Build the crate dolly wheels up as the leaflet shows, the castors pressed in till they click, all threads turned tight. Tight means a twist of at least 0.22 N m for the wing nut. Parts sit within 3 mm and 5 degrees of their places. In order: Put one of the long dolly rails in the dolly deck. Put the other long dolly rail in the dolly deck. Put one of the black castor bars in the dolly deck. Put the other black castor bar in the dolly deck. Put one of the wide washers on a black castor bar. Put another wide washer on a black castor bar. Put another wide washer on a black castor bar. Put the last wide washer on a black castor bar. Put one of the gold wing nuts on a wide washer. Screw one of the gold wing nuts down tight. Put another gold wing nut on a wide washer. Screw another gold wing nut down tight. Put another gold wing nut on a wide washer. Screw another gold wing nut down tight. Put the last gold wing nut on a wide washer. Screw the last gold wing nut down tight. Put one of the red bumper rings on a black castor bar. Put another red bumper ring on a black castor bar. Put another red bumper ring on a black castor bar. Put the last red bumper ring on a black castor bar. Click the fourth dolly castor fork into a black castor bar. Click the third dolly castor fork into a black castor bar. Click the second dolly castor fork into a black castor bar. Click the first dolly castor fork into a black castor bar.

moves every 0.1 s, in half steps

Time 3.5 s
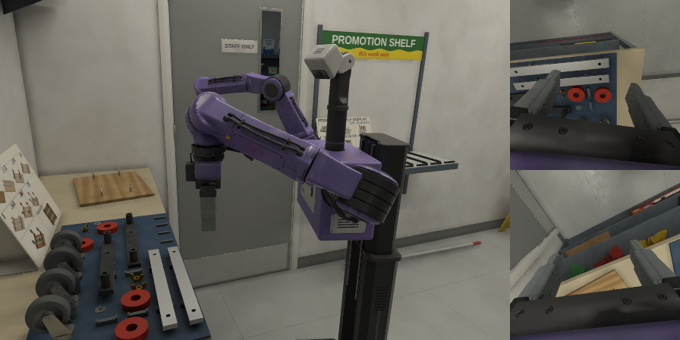C515 R444573637500600500509500400094e519514599 L477575425500600500510500400094e552551404

hold
R500496500 L500496500
R500484500e500484500 L500484500e500484500
R500466500e500466500 L500466500e500466500
R500448500e500450500 L500448500e500448500
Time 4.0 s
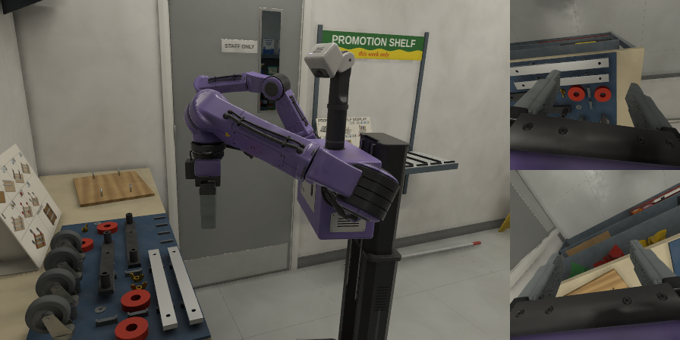C515 R443570637500600500509500400094e519513599 L477573425500600500510500400094e552549404

R501432502e501444502 L501432502e500438503
R501434502e501444502 L501434502e500438503
R500438500e501444502 L500438500e498442501
R500444500e500444500 L500442500e500444500
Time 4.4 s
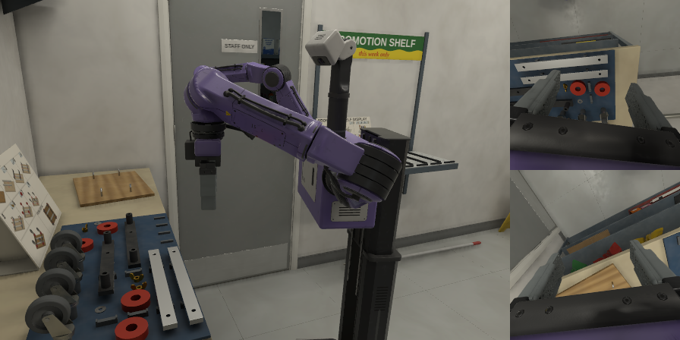C515 R444560637500600500510500400094e519504600 L477563425500600500510500400094e552540404

R499444498e500444500 L500444500e500444500
R500444500e500444500 L500444500e500444500
R500444500e500444500 L500444500e500444500
R500448500e500444500 L500448500e502446499
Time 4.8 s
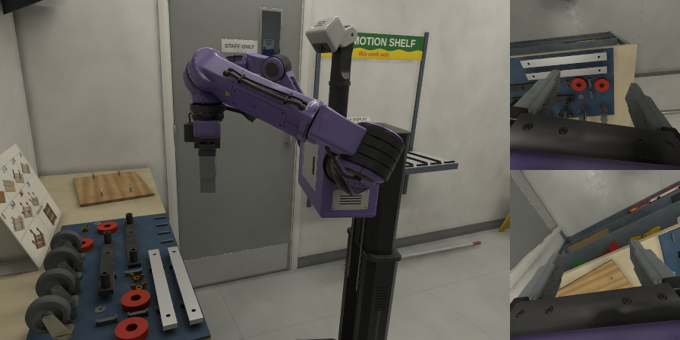C515 R443551637500600500510500400094e519495600 L477554425500600500510500400094e552531404

R500460500e499446498 L500458500e502454496
R500476500e499462498 Le502470496
hold
hold
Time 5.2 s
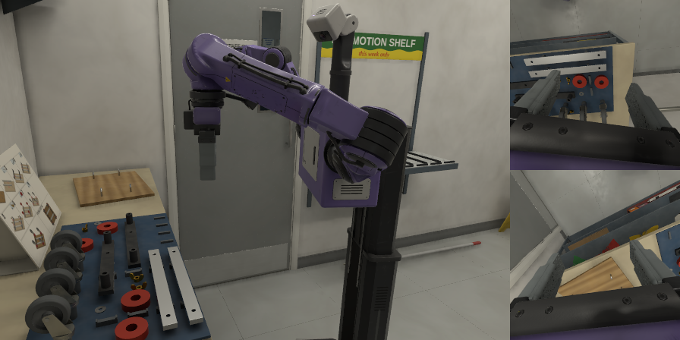C515 R443546637500600500509500400094e519488600 L477549425500600500510500400094e552525404

hold
hold
R503494485500498500460
R505492465500498500460
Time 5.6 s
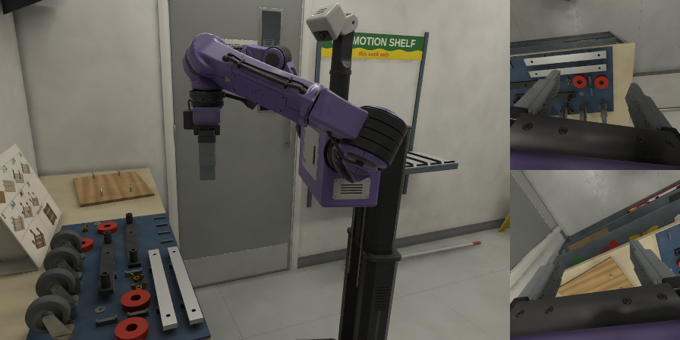C515 R444546636500600500510500400080e519488599 L477549426500600500510500400094e552525404

R510492433500494500460
R513492405500492500471
R518492375500486500500
R520494353500484500500
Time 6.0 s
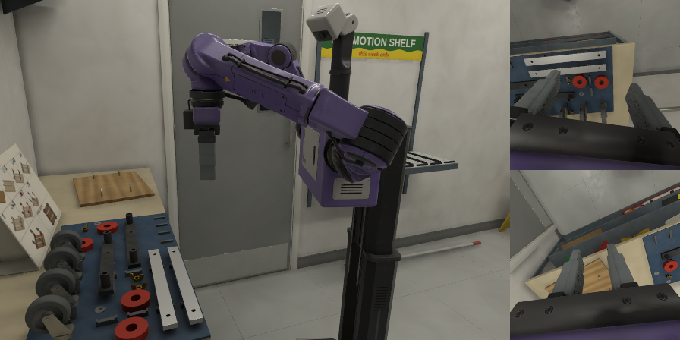C515 R445545621500600500515500401036e523485592 L477549425500600500510500400094e552525404

R521496339500480500500e546488420
R523500335499478498500e544494421
R523510340499478498500e539500425
R522524349499478498500e534500447
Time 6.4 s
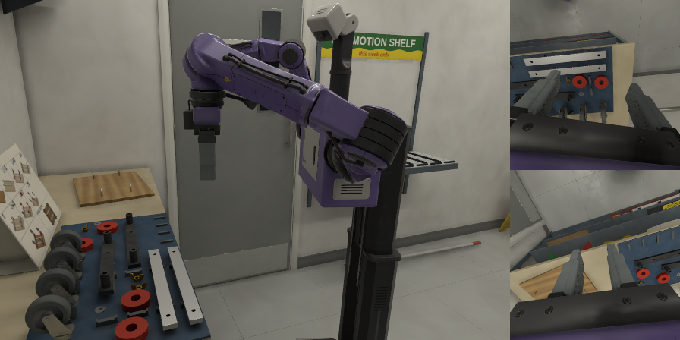C515 R449545598500600501525501403036e530484580 L477549425500600500510500400094e552525404

R519546361499478498500e528496477
R518566372499476498500e517494499
R516590387499476498500e502496512
R513608402497476500500e487500518
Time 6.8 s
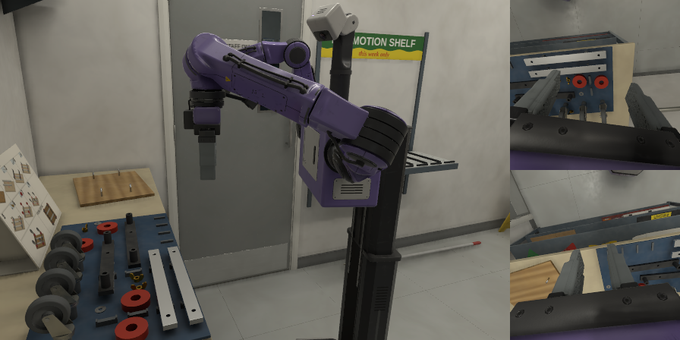C515 R452556575500600501538501408036e534483577 L477549425500600500510500400094e552525404

R510626417497476500500e471506515
R509638431498474501500e458514503
R507652445498474501500
R507660458498476501500e433528497
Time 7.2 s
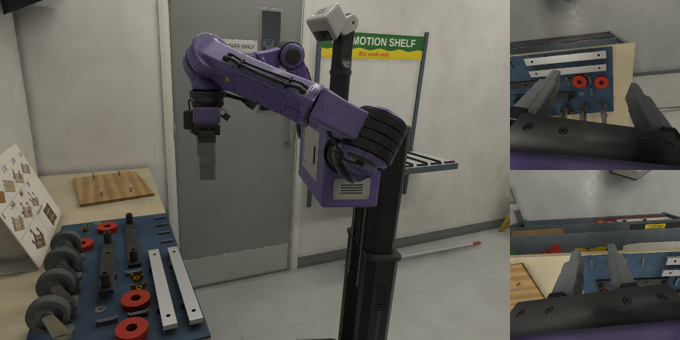C515 R453578564500600500550500414036e528485577 L477549425500600500510500400094e552525404

R506664469498478501500e422536499
R505662478498480501500
R503648487498482501500
R502630493500486500500
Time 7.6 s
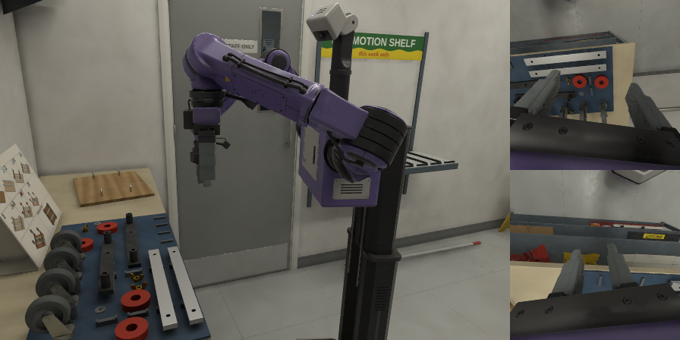C515 R454603561501600500559500420036e516491577 L477549425500600500510500400094e552525404

R502600496500490500500
R502570499
R500540500
hold
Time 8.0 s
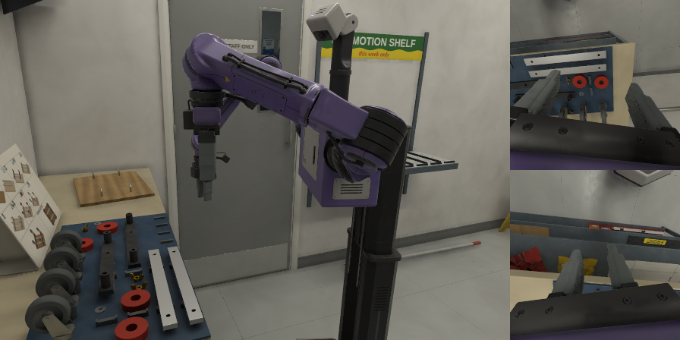C515 R454614560501600500562500422036e508497575 L477549425500600500510500400094e552525404

hold
hold
hold
B500500497
B500500490
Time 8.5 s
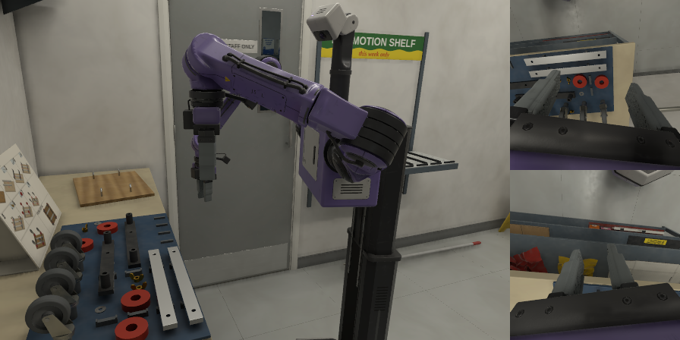C515 R454615561501600500562500421036e508497575 L477549426500600500509500400094e552525404

B500500478
R500500503 B500500466
L498498504 B500500455
B500500446
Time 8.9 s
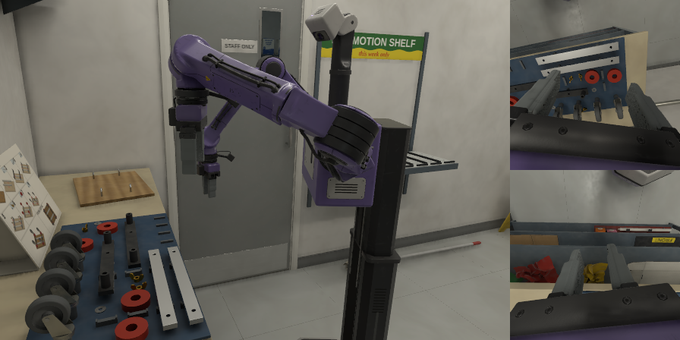C515 R457615573501600500553500415036e512497581 L466549437500600500499500400094e540525406

R501500504 L498498504 B500500437
B500500430
L500500503 B500500424
B500500421
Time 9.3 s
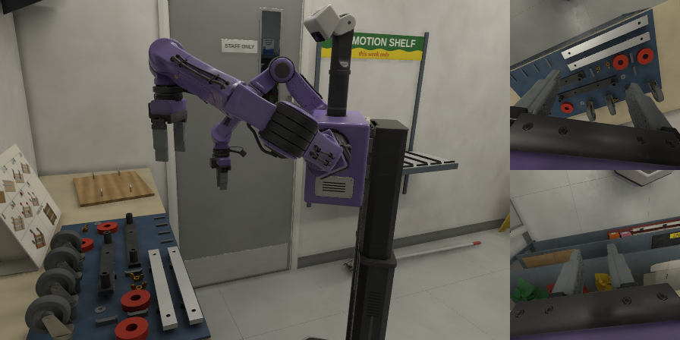C515 R468615597501600500535500406036e522497593 L448549462500600500478500402094e516525416

B500500418
R501500502 B500500417
B500500418
B500500421
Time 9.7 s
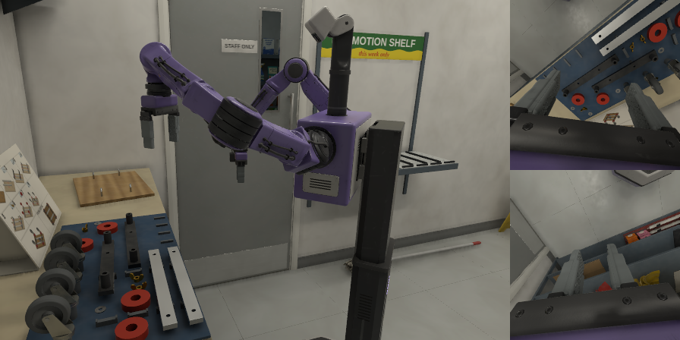C515 R487615621501600500512500401036e538497604 L435549494500600500456500410094e490525434

B500500426
B500500432
B500500440
R499500498 B500500449
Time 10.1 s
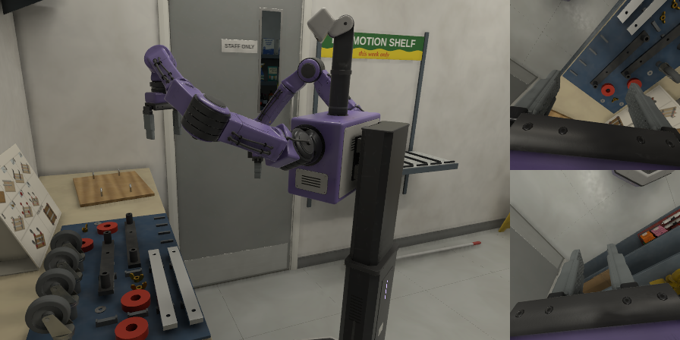C515 R505615637500600500493500400036e553497610 L430549522500600500440500420094e472525453

B500500459
R497500497 L500500497 B500500470
B500500481
L499500496 B501500492
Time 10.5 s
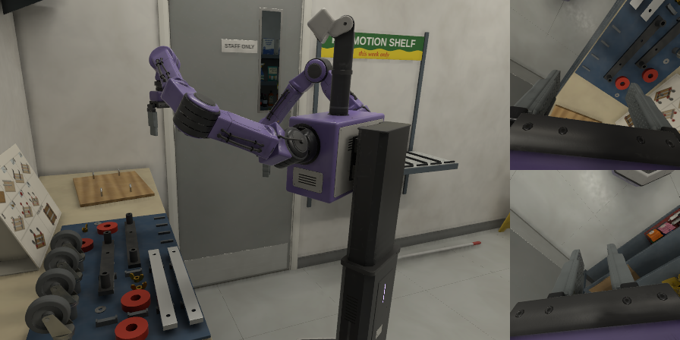C515 R513615642500600500485500401036e560497612 L430549533500600500434500425094e465525463

R497498497 L501500494 B506500499
B515500502
B526500501
B536500501
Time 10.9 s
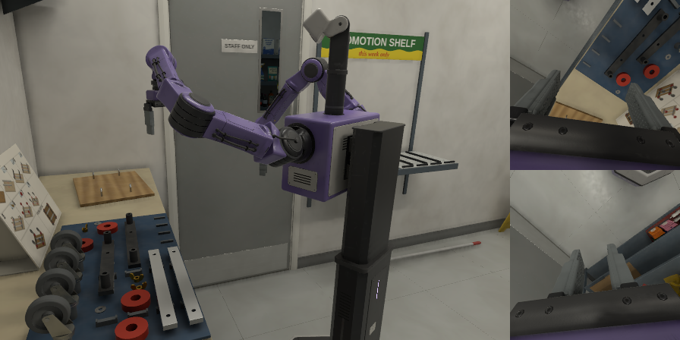C515 R509614644500600500485500401036e556497616 L427548535500600500434500425094e461525467

B546500500
L495502507 B554500500
B560500500
B565500501
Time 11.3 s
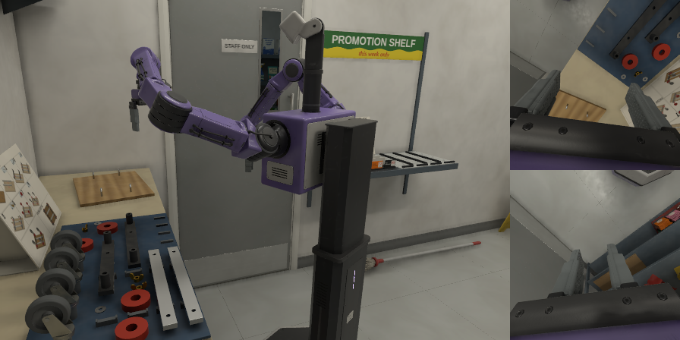C515 R490615662500600500485500401036e540497630 L407549553500600500434500425094e445525481

B569500501
B571500501
B571500501
B570500500
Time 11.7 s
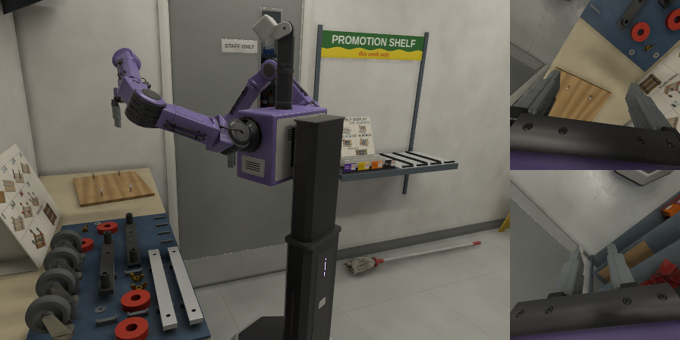C515 R470615679501600500485500401036e518497649 L388549570500600500434500425094e423525500

B567500500
B562500500
B555500501
B547500500
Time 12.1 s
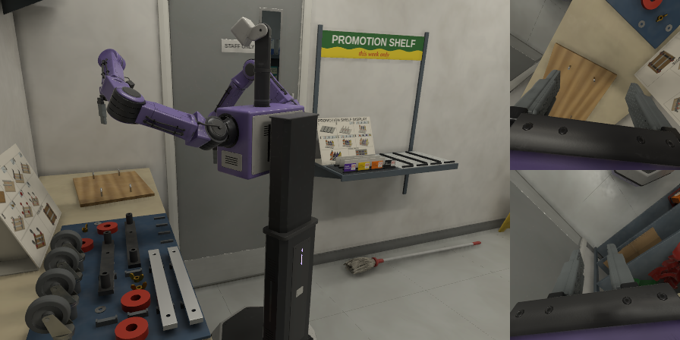C515 R450615696501600500485500401036e498497666 L368549587500600500434500425094e404525517

B538500500
B529500500
B518500500
B508500501
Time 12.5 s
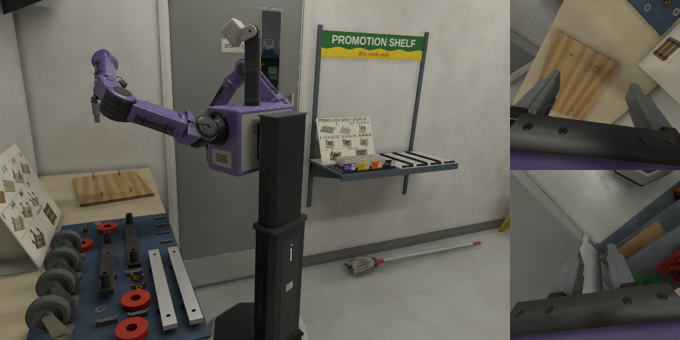C515 R440615705501600499485500401036e489498675 L358549596501600500434500425094e394525526

B501500503
B499500507
B499500513
B500500519
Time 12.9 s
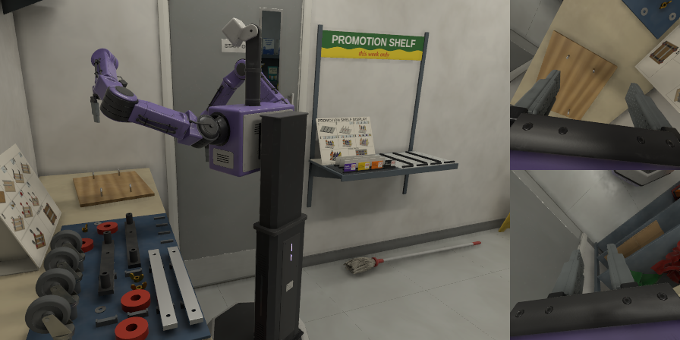C515 R439615703500600500488500401036e487497675 L359548591500600500436500423094e395525524

R498502501 B500500525
L499502498 B500500530
R500500497 B500500536
R500498497 B500500541
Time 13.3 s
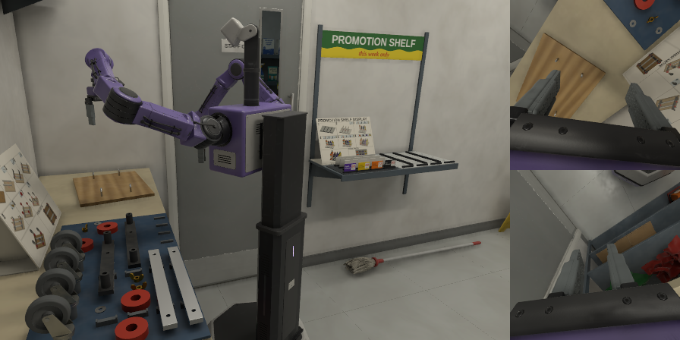C515 R429615696500600500497500400036e481497673 L360549578500600500443500418094e402525515

L500498497 B500500546
R499500498500498500500 B500500550
L499500498 B500500555
R500500500 B500500559
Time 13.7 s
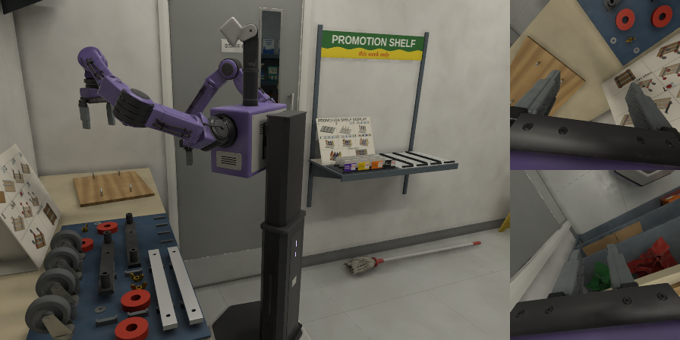C515 R415615684501600500513500401036e470498669 L364549556500600500456500410094e414525501

B500500564
B500500567
B500500571
L502500499 B500500574
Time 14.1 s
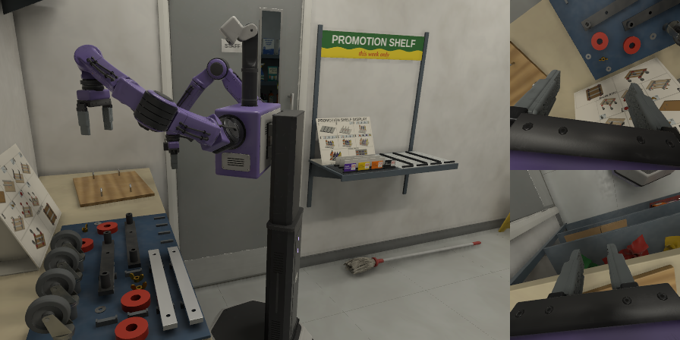C515 R399615664501600500532500405036e457498661 L375549529500600500475500403094e435525485

R499500498 B500500578
B500500581
B500500583
B500500585
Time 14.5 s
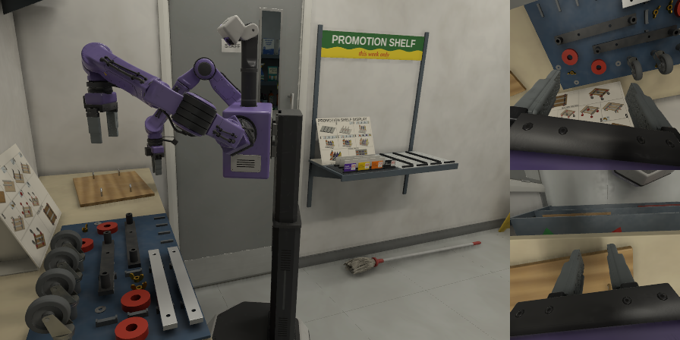C515 R386615637501600500553500415036e443498648 L394549500500600500498500400094e462525472

B500500586
B500500588
B500500589
B500500591
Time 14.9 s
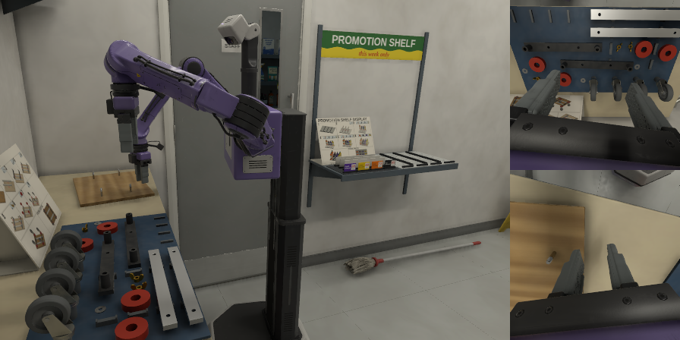C515 R380615606501600500573500432036e432498630 L422549475500600500523500403094e495525465

B500500591
B500500591
B500500590
L501498502 B500500589
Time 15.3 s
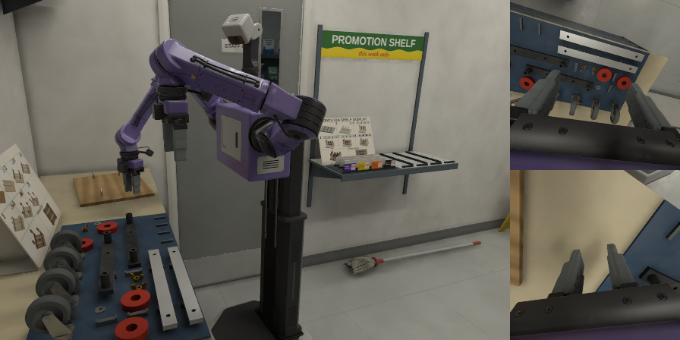C515 R382615573501600500588500453036e426498610 L456549458500600500548500412094e530525467

B500500588
B500500587
B500500585
B500500583
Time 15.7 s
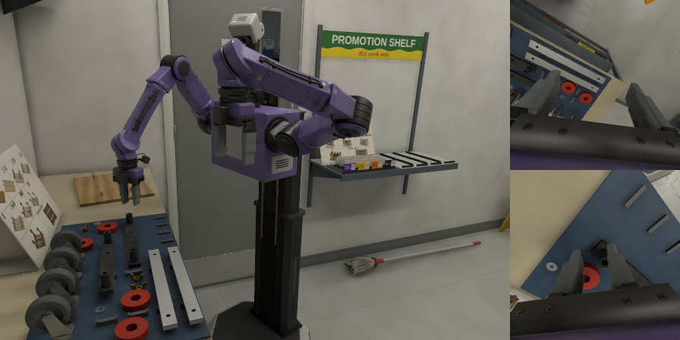C515 R392615543500600501597500476036e425498590 L492549450500600500568500427094e561525477

B500500581
B500500578
B500500575
L498500501 B500500571
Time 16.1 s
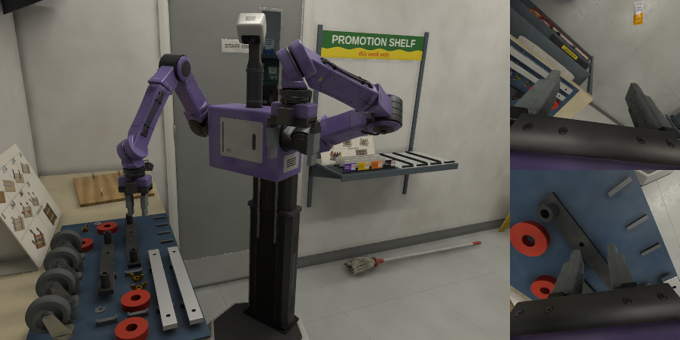C515 R406615519500600501600500498036e429498572 L525549451500600500583500444094e587525493

B500500567
B500500563
R498500501 B500500560
B500500555
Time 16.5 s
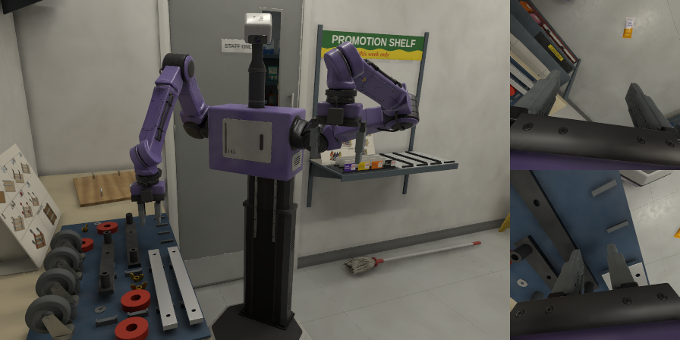C515 R422615502500600501599500517036e435498558 L551549457500600500592500460094e605525510

B500500550
R498500501 B500500545
L497498500 B500500541
B500500535
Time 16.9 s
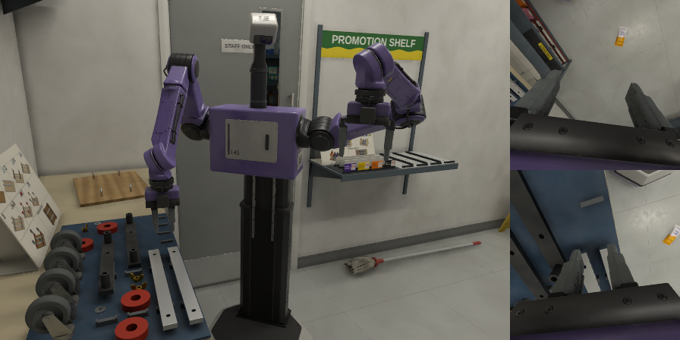C515 R433615493500600501596500528036e440498549 L567549463500600500596500470094e615525524

R498500501 B500500530
L497500500 B500500524
B500500519
R498500501 B500500513
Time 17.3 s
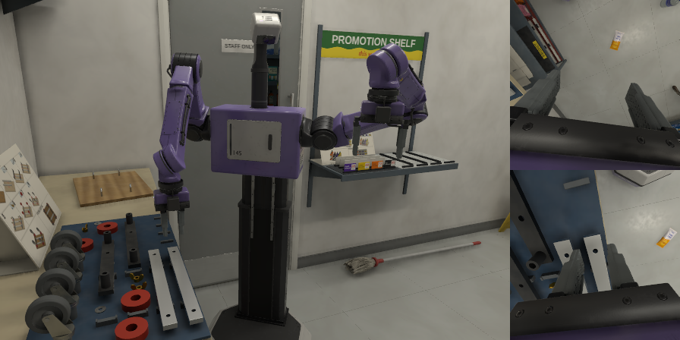C515 R442615488500600501594500535036e444498544 L577549468500600500598500478094e620525532

R497500503 L497500500 B500500508
hold
hold
hold
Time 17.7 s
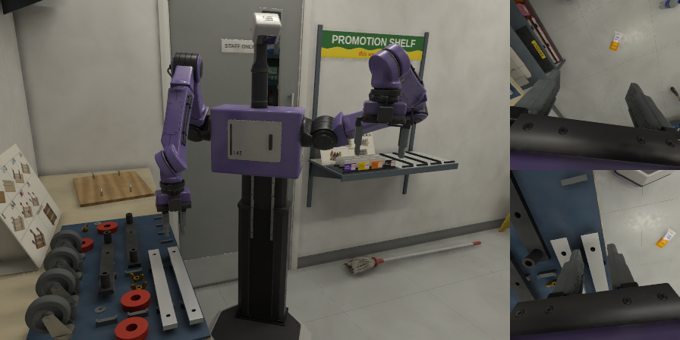C515 R442615488500600501593500536036e445497544 L578549469500600500598500479094e621525534

hold
hold
R501486492
R501474479
R501464448
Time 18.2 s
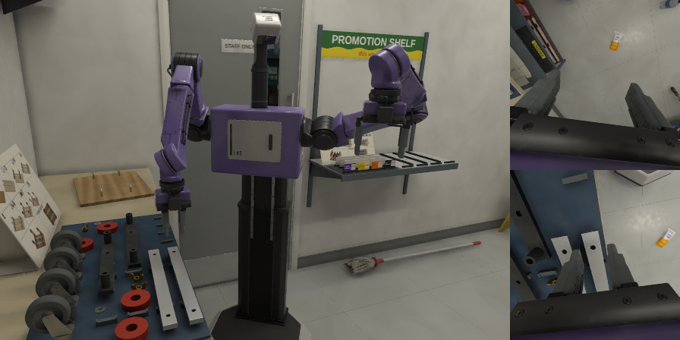C515 R442614487500600501593500536036e445497544 L578549469500600500598500479094e621525534

R502466416
R503474379
R504486353
R506500341
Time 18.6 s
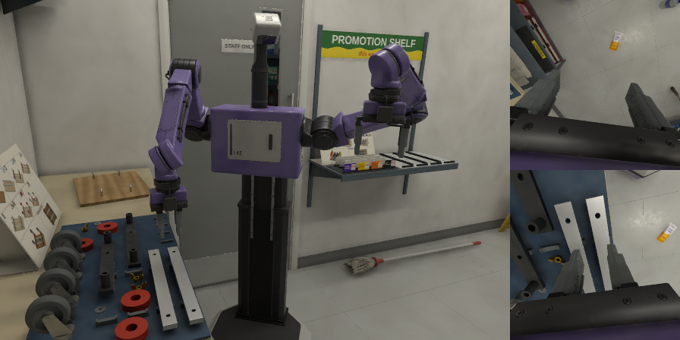C515 R443609474500600501593500536036e444504537 L578549469500600500598500479094e621525534

R505512344498498501500
R505528370
R504538399
R502546439
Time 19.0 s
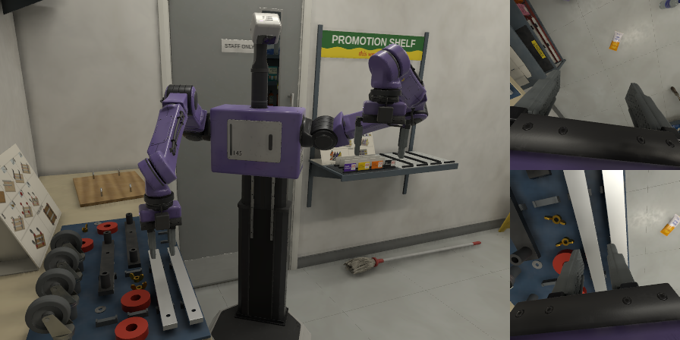C515 R444612448500600501593500537036e443524525 L578549469500600500598500479094e621525534

R502544468497500500500
R500532487
hold
hold
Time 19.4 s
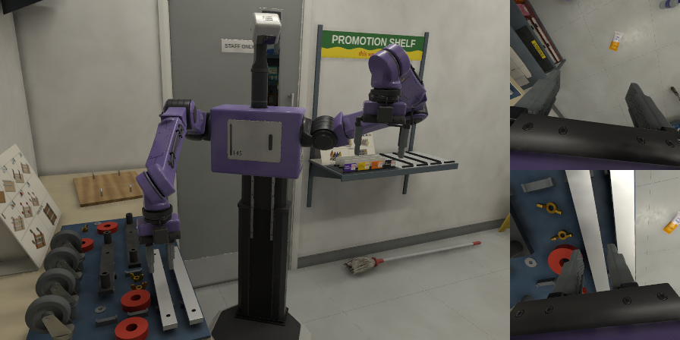C515 R444617444500600501593500537036e442532522 L578549469500600500598500479094e621525534

R500502500
hold
hold
R497510503
R495522504
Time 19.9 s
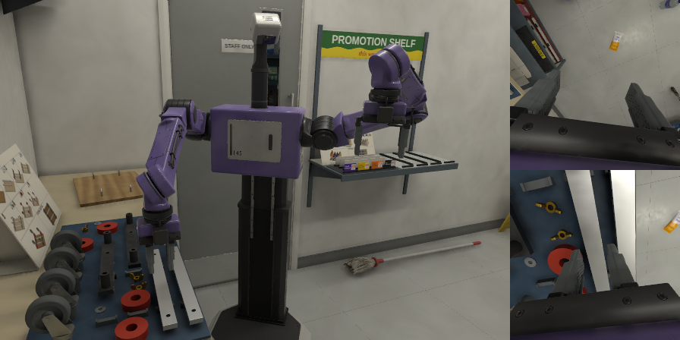C515 R444618444500600500593500537036e442532522 L578549469500600500598500479094e621525534

R494538505
R494548502
R496550501
R498548501
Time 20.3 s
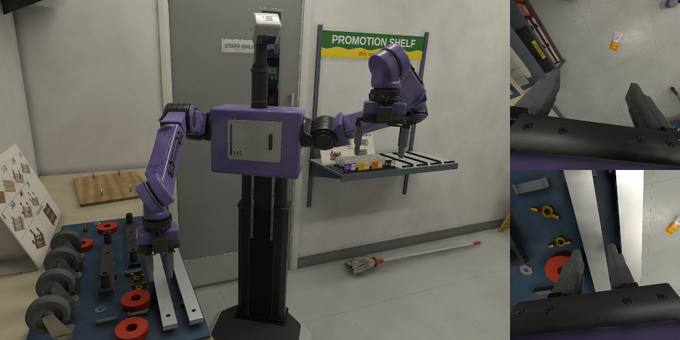C515 R443624445500600500593500537036e442535521 L578549469500600500598500479094e621525534

R498538501
R500528503
R500516500
hold
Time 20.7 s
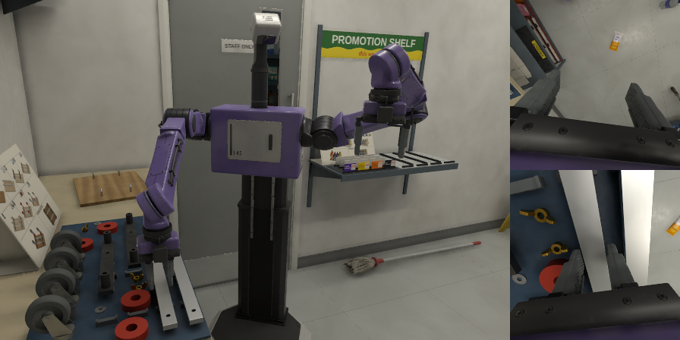C515 R443629445500600500593500537036e442539521 L578549469500600500598500479094e621525534

hold
R500500500500500500465
hold
hold
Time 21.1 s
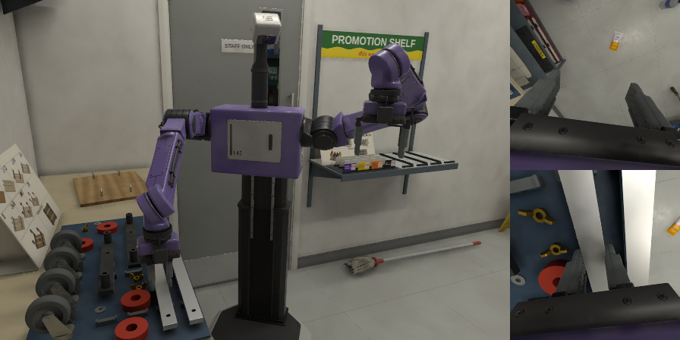C515 R443630445500600500593500537030e442539521 L578549469500600500598500479094e621525534

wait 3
R500484500
R498468504
R489448514
R474440531
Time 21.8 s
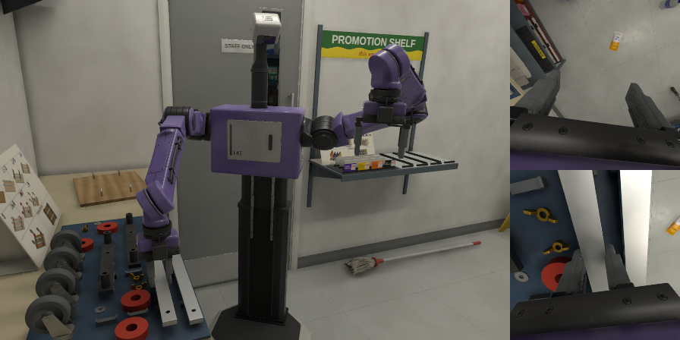C515 R442627445500600500593500537030e442536521 L578549469500600500598500479094e621525534

R451438557
R430442582500498500500
R412452604
R401460619
